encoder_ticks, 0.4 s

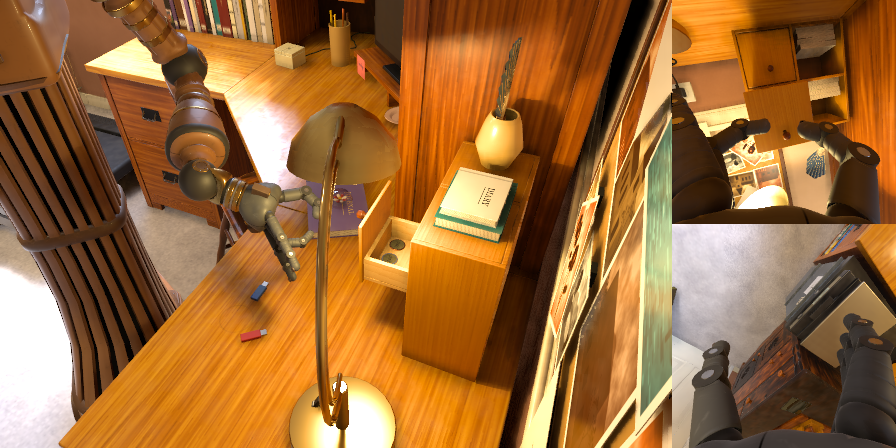R joints 53 0 61 0 -114 -90, 699 -237 355, 0 0 -100, 0 100 0, 126, tips 0 -75 145, 23 74 147, 0 74 147, -23 74 147. L joints -24 23 107 -52 -63 -16, 417 534 203, 52 79 -32, -76 60 25, 28, tips 0 24 129, 23 -103 129, 0 -22 131, -23 -103 129. Torso joints 917. Camera 1078 364 816, -71 22 -67, 33 94 -4
2648,2048,2747,2048,749,1024,126,0,-75,145,23,74,147,0,74,147,-23,74,147,1772,2311,3270,1458,1336,1871,28,0,24,129,23,-103,129,0,-22,131,-23,-103,129,917

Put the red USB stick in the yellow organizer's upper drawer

2648,2048,2746,2048,750,1024,126,0,-75,145,23,74,147,0,74,147,-23,74,147,1860,2184,3204,1491,1306,1898,28,0,24,128,23,-103,129,0,-22,131,-23,-103,129,917
